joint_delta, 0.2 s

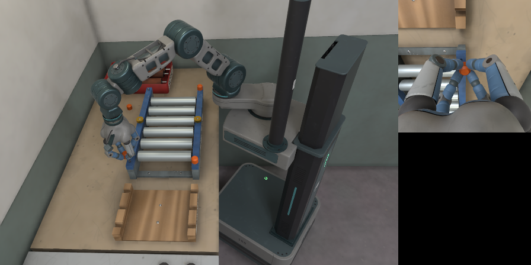R joints -31 -42 33 79 1 68 83, 338 519 124, 1 0 -100, 98 -19 1, 16, tips 0 -17 156, 17 0 157, 0 18 157, -18 0 157. Torso joints 587. Base. Camera -333 914 933, 45 -54 -71, -80 -60 -5

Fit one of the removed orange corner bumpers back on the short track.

R502490497520494486513486t500534474i450500452m500450452r549500453 B500500500
